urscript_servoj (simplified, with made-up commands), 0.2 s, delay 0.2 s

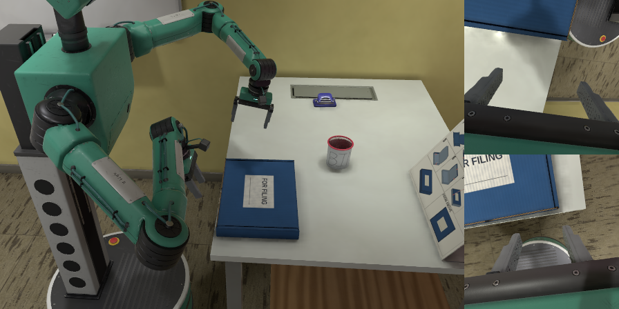R joints 67 39 -88 143 47 -101 99, 389 -120 168, 38 0 -93, 0 -100 0, 60. L joints 92 48 -103 106 98 -85 -33, 521 240 180, -21 0 -98, -98 -1 21, 110. Torso joints 623. Base. Camera 590 -1125 1030, -8 80 -59, 100 8 -2
right: servoj([1.1685, 0.6761, -1.5355, 2.4936, 0.8180, -1.7563, 1.7274])
right: rq_move(116)
left: servoj([1.6045, 0.8433, -1.7945, 1.8500, 1.7169, -1.4869, -0.5829])
left: rq_move(1)
set_torso([0.623])
set_base([0.000, 0.000, 0.0000])

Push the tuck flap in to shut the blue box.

halt
